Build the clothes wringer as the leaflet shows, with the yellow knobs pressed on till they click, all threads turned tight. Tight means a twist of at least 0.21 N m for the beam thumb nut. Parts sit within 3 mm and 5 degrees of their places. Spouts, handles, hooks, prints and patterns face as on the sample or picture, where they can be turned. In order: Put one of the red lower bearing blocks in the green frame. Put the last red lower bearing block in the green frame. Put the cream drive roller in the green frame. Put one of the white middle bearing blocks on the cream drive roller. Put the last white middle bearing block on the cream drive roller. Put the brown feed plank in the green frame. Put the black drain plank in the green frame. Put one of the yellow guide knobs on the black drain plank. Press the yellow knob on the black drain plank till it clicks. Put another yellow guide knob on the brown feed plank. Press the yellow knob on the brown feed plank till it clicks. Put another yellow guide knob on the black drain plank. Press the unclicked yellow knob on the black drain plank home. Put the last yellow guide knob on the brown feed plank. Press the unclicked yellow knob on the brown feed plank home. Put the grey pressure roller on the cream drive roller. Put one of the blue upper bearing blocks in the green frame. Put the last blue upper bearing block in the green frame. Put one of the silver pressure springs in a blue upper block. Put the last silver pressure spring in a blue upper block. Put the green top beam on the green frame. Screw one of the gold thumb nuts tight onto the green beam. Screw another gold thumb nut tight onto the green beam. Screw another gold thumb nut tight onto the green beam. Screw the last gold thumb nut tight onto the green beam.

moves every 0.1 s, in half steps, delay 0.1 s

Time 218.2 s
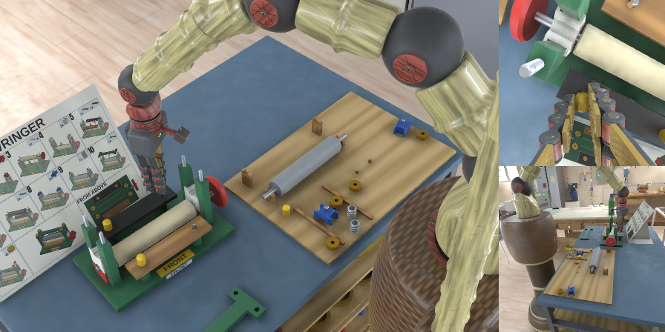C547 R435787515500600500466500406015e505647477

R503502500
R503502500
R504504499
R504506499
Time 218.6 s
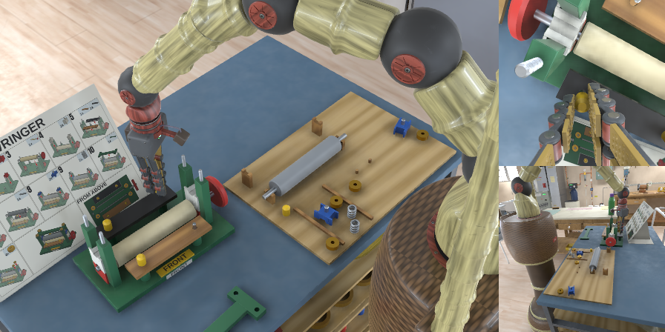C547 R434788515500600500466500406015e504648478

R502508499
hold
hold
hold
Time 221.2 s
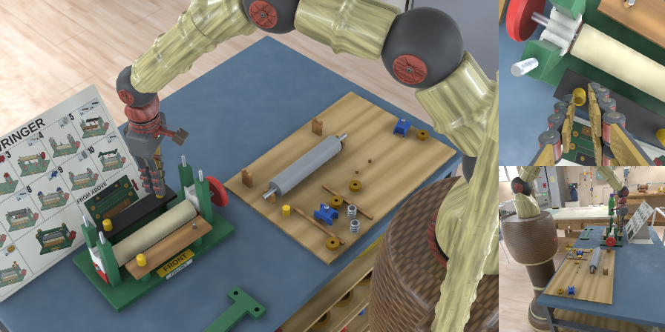C547 R434786514500600500466500406012e504647477

hold
hold
R503500500
R502504499
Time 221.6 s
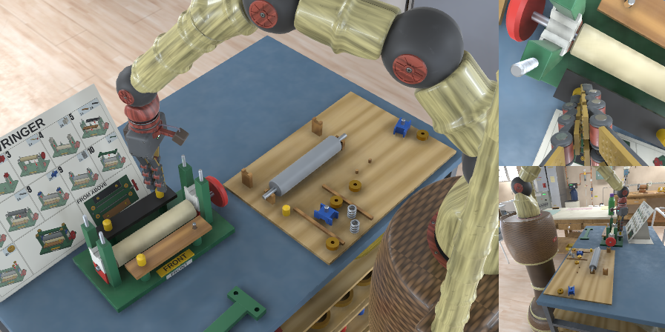C547 R434786514500600500466500406000e504647477

R502508499
R503510500
R504512499
R504518499
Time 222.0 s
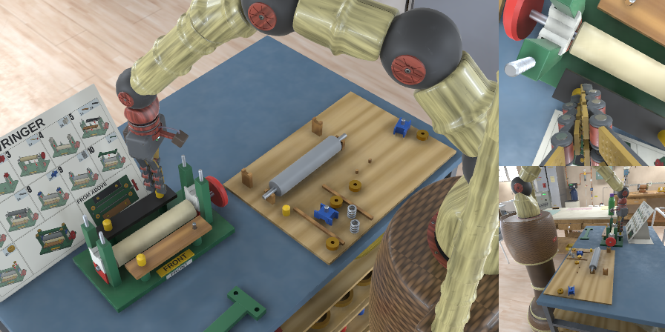C547 R434788514500600500466500406000e504648477

R504524499
R504528499
R506532498
R506536498
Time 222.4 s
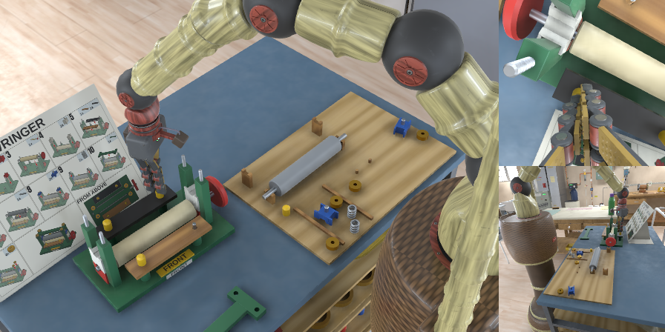C547 R434788514500600501466500406000e503650477

hold
hold
R506514498498500501532
R506494498
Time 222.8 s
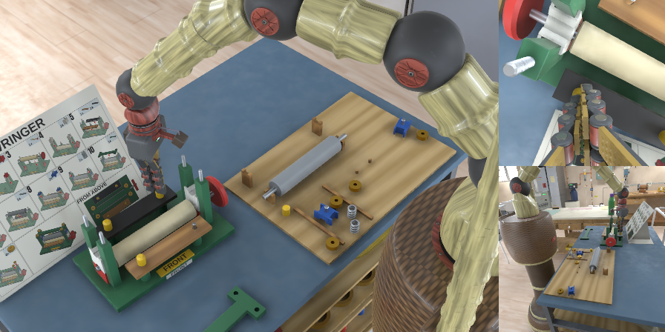C547 R434788514500600501466501406000e502651478

R506474498
R509452498
R510418497
R510396497
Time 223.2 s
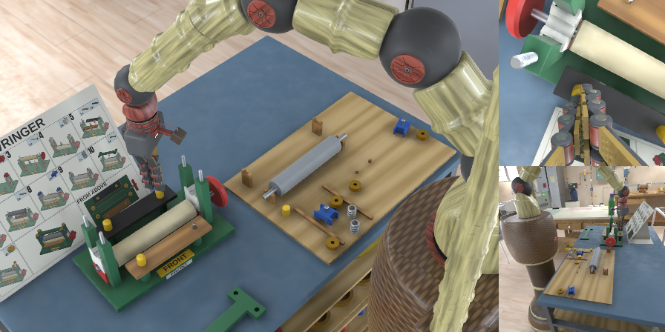C547 R433785514500600500466500406000e505646476

R507386499
R513392500
R541414500499498498500
R578444498
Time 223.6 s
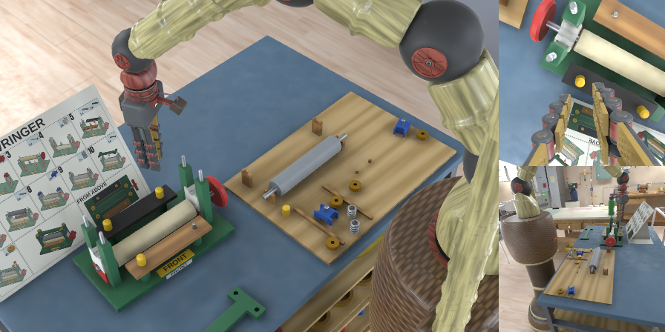C547 R435762514499600500466500406031e512632473

R606476497499498498500
R616498497
R617514495499498498500
R613518496
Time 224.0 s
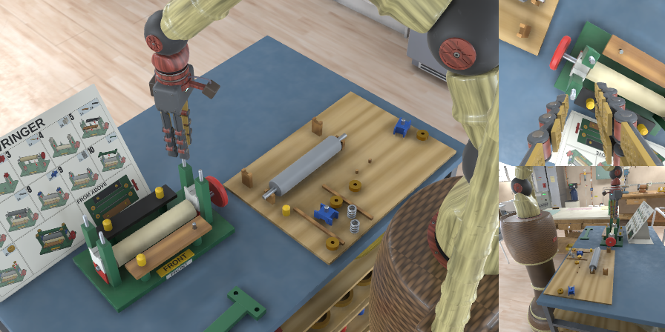C547 R458757513499600500468500405032e528618471

R610520496500496497500
R611518495
R614518495
R613520496500498500500
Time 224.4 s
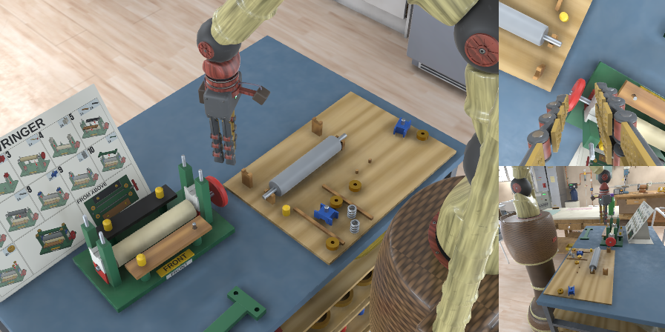C547 R478761512500600500470500405032e536614470

R608532497
R599548495500498497500
R572572496500498497500
R542592497
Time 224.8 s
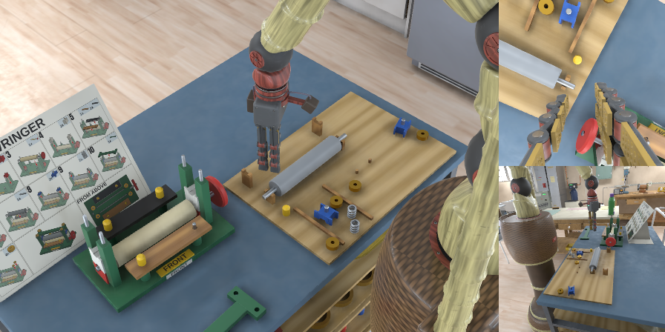C547 R503770512500600500471500404032e544614474

R520602499
R507596499
R502572499
R503546497
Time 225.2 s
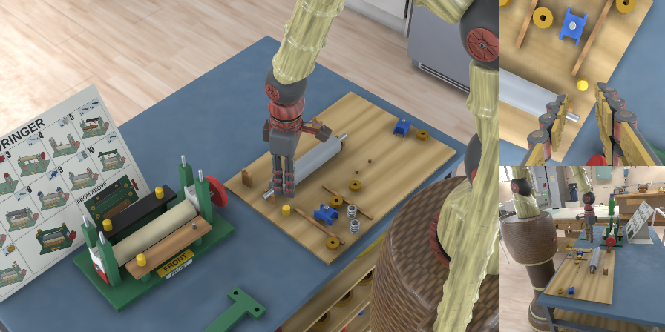C547 R506789512500600500472500404032e538625481

R503520497
hold
hold
R503498500
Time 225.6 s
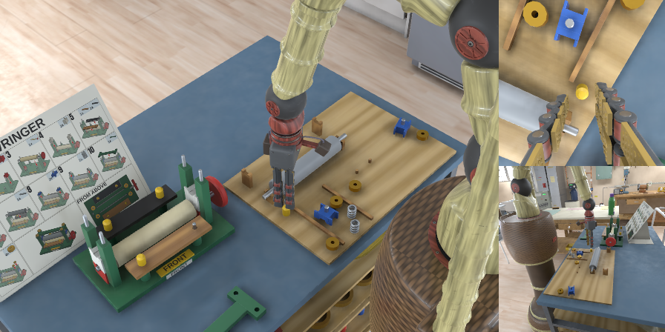C547 R506796511500600500472500404032e535630484

R503502500
R503514500
R500526500
R502536499
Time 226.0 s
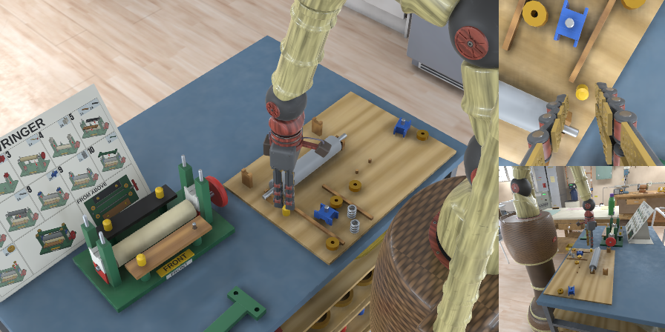C547 R506797512500600500472500404032e534631484

R502538499
R503528500
R504518499
hold
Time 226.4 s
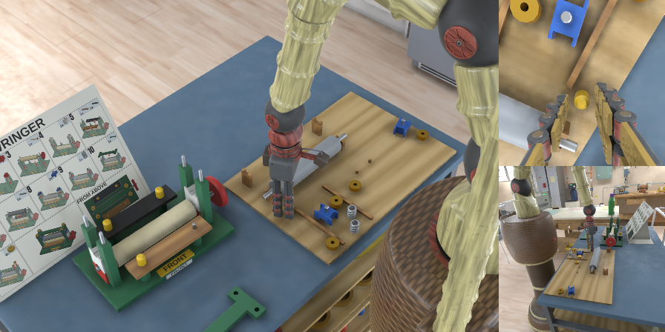C547 R506805512501600500472500404032e531637487

R503500497
hold
R503498500
hold
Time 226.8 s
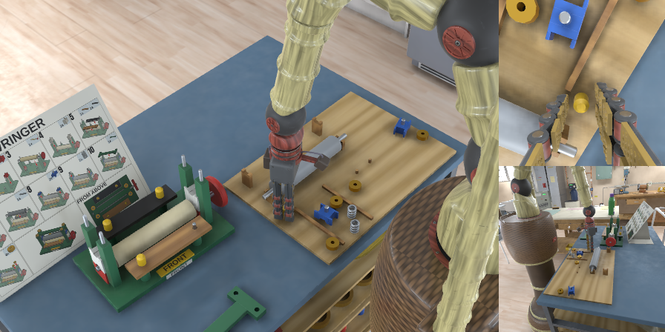C547 R506806511500600500472500404032e531638488

hold
R503496500500500500477
hold
hold
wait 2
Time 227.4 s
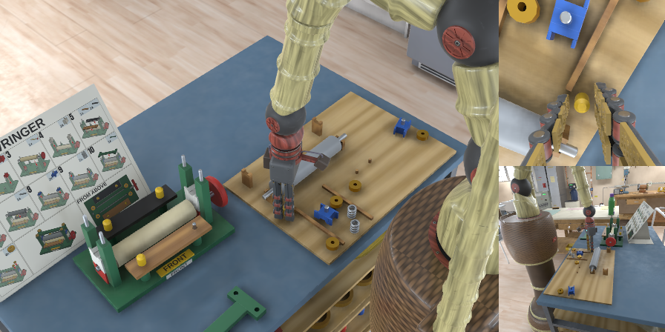C547 R506806511500600500472500404027e531638488

hold
hold
hold
hold
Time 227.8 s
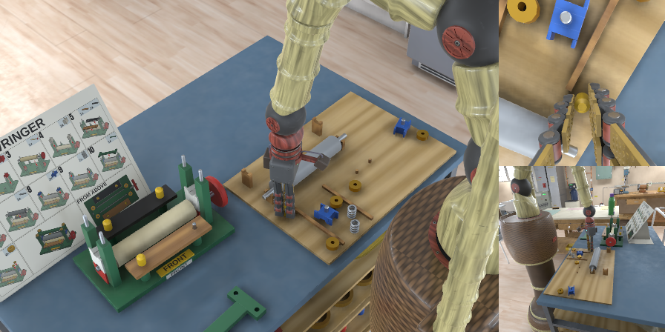C547 R506806512500600500472500404016e531638488

hold
R502490499
R502478499
R503456500
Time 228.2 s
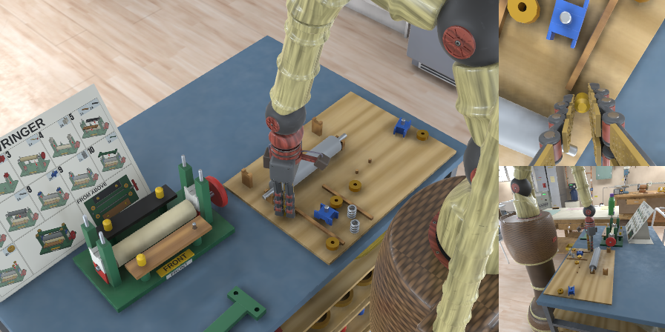C547 R506805511500600500472500404015e531638487

R503432500
R488416494
R466410484
R441418475500502500500
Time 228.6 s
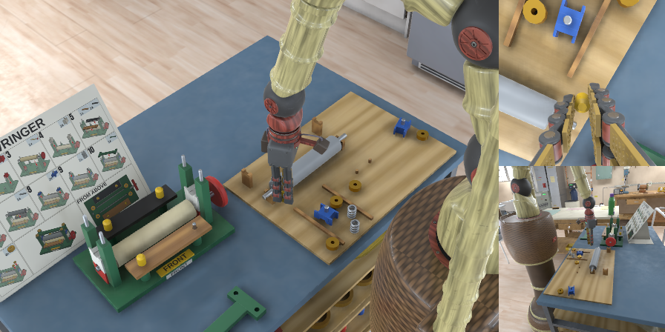C547 R504791511500600501472501404015e535628482

R420436467
R406452463497502500500
R402460461497504500500
R403464460498504501500
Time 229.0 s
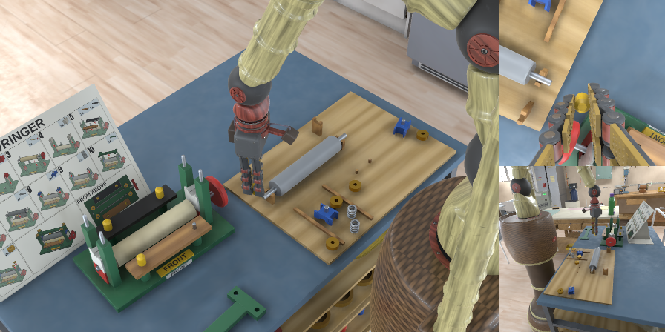C547 R486779503501600500470501405015e533621472

R405464461500504503500
R406472460
R403486460498502501500
R418518466498502501500
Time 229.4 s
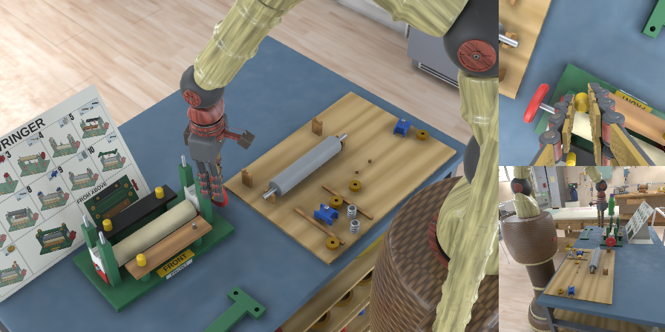C547 R465773495500600501468501405015e525621465

R450552479
R482566491
R499552498
R506530501
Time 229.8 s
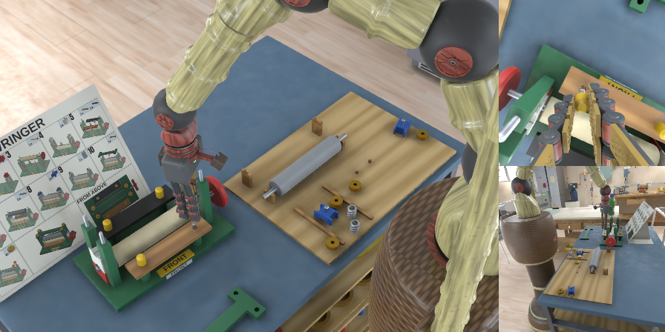C547 R455784491501600500467500406015e514632465

hold
R504500499
hold
hold
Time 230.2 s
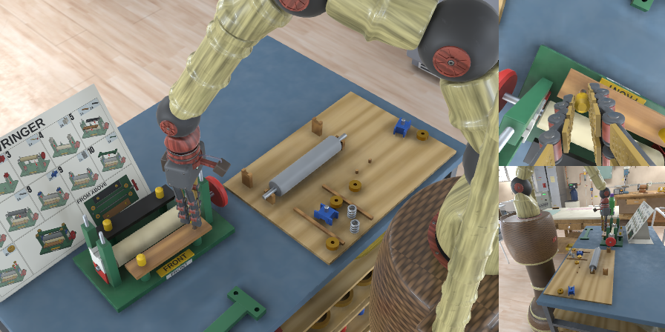C547 R455786491500600500467500406015e513633465

hold
R503500500
R504506499
R504508499
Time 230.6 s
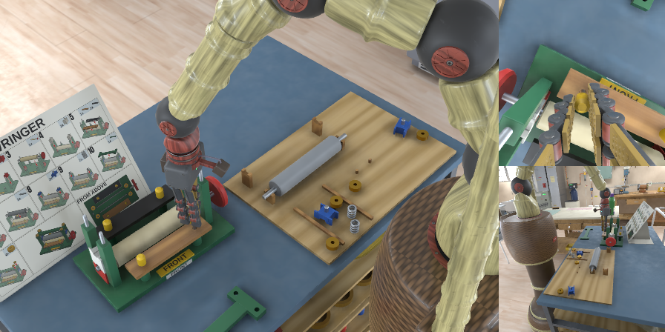C547 R455787491500600500467500406015e513633465

R503506500
R503504500
R503506500
hold
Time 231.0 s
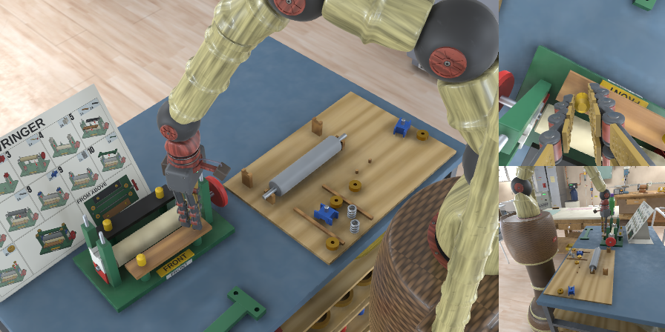C547 R455789491500600500467500406015e512635466

hold
hold
R504504499500500500510
R504510499500500500509
R503508500
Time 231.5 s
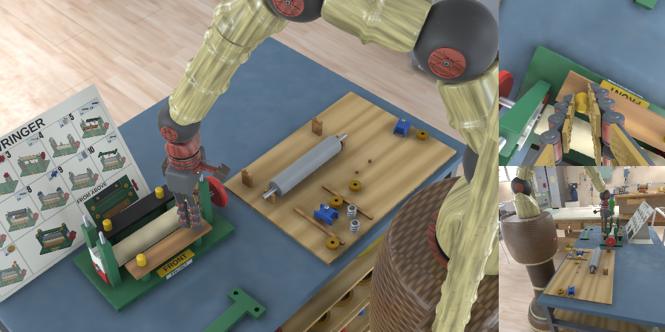C547 R455791491500600500467500406015e511636466

R503500500
R503488500
R504478499
R504474499
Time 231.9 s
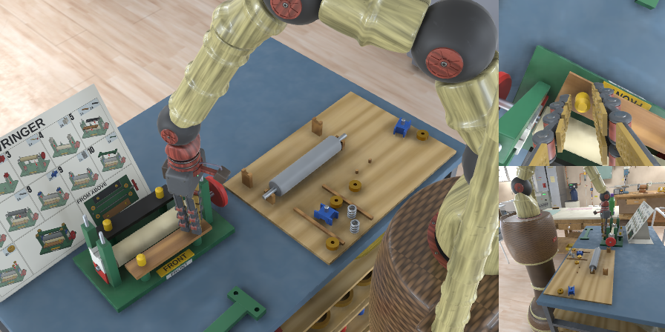C547 R455790491500600500467500406025e512635466

R502476499
R499480496
R498486494
R501492494
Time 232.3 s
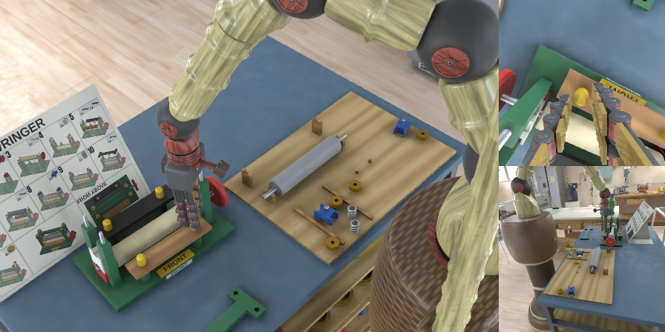C547 R455787490500600500467500406025e513633465

hold
hold
hold
R503498500500500500475
Re488502504
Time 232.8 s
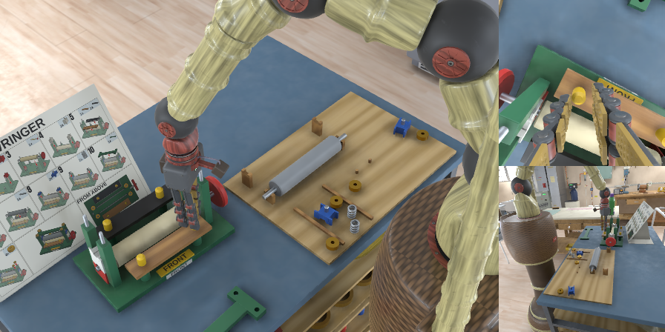C547 R455786490500600500467500406025e513633465

hold
hold
hold
hold
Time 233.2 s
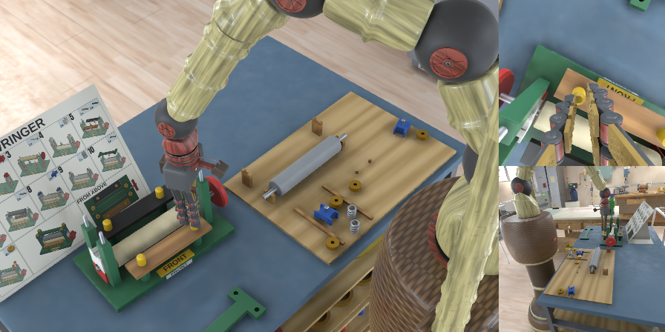C547 R455786490500600500467500406009e512633465

hold
hold
R503498500
R503502500
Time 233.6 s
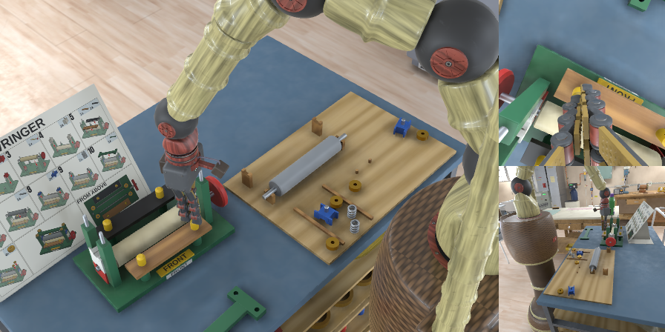C547 R455786490500600500467500406000e512633465

R504508499
R504510499
R503510500
R504514499
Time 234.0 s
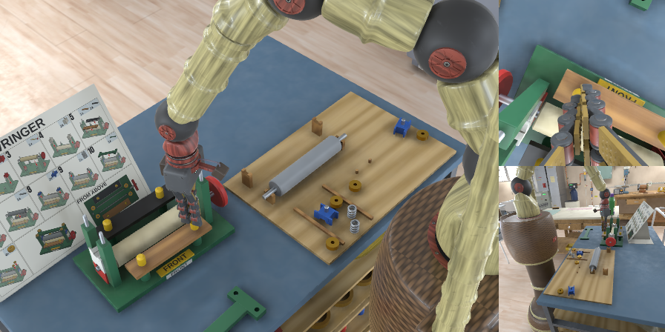C547 R455788490500600500467500406000e512634465

R504520499
R504526499
R504528499
R504532499
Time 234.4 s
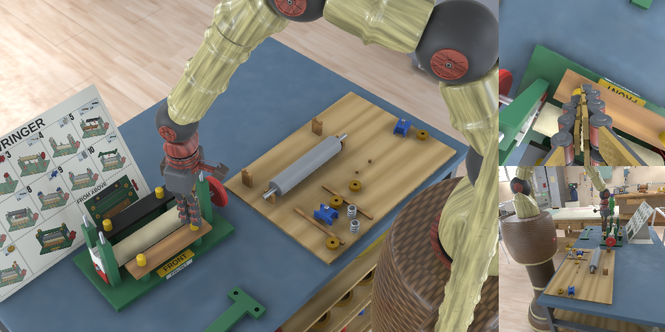C547 R455788490500600500467500406000e511635466

R504534499498500501500
hold
hold
R504514499499500498540
